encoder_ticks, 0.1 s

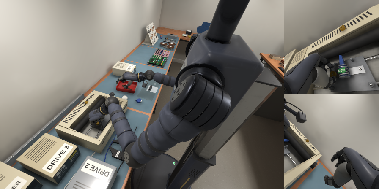R joints -15 21 -2 114 32 -26 -18, 503 -229 180, 56 10 -82, 77 31 56, 32, tips 15 14 124, 15 79 125, 6 43 74, -10 41 66, -21 39 59. L joints 19 7 -45 84 -16 -78 67, 523 60 62, 0 0 -100, -94 -35 0, 6, tips 11 -30 125, 20 -57 126, 7 -45 69, -10 -41 63, -22 -41 56. Torso joints 864. Base. Camera 130 491 764, 21 -74 -63, -93 -35 10
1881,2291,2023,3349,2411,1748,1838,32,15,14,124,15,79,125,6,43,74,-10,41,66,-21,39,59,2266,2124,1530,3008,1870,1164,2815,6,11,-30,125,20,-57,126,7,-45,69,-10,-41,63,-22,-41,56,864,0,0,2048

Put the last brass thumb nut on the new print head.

1882,2290,2023,3348,2410,1747,1838,32,15,15,124,15,79,125,6,43,74,-10,40,66,-21,39,59,2266,2126,1531,3008,1872,1165,2814,0,12,-51,121,21,-40,120,7,-45,69,-10,-41,62,-22,-41,56,864,0,0,2048
